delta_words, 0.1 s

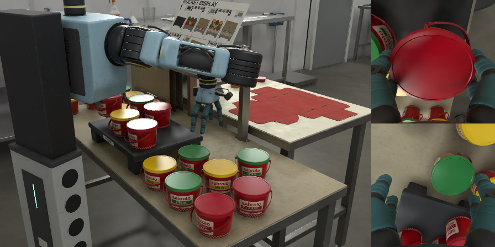R 70 500 1263, -1 100 0, -52 0 -86, 112, tips 18 -66 131, 19 66 131, -19 66 131, -19 -66 131. L -317 490 1526, -1 100 0, -81 -1 -59, 105, tips 20 59 132, 19 -63 132, -19 -62 132, -19 60 133. Base. Camera 675, 0 37 93, 100 1 0

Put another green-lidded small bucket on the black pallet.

R right 64 down 14 near 21 ccw 9t500500500i500500500m500500500r500500500 L right 7 near 15 cw 3 tipright 1 close 15t499461502i501565495m501565495r501438495 B500500500
